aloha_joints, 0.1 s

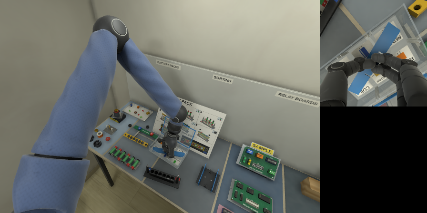R joints 134 43 105 118 42 11 140, 193 -799 8, 9 8 -99, 87 -50 4, 0, tips 0 -9 158, 15 5 160, -15 5 159. Torso joints 660. Base. Camera -146 -382 845, 53 -54 -65, -71 -70 1
[2.341, 0.750, 1.832, 2.065, 0.730, 0.185, 2.442, 0.00, 0.000, -0.009, 0.158, 0.015, 0.005, 0.160, -0.015, 0.005, 0.159, 0.660, 0.000, 0.000, 0.000]

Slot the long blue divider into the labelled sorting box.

[2.345, 0.744, 1.825, 2.068, 0.734, 0.189, 2.441, 0.00, 0.000, -0.013, 0.158, 0.015, 0.011, 0.160, -0.015, 0.011, 0.160, 0.660, 0.000, 0.000, 0.000]
